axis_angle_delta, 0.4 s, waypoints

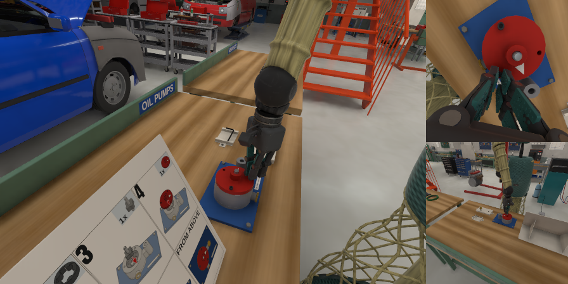R 557 -56 92, 0 0 -100, 56 -83 0, 8. Base. Camera 633 423 477, 8 -83 -55, -99 -14 8

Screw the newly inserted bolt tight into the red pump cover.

position: -0.1 1.2 -0.1; rotation: 0.00 0.00 -1.00 55.4; gripper: 0.5
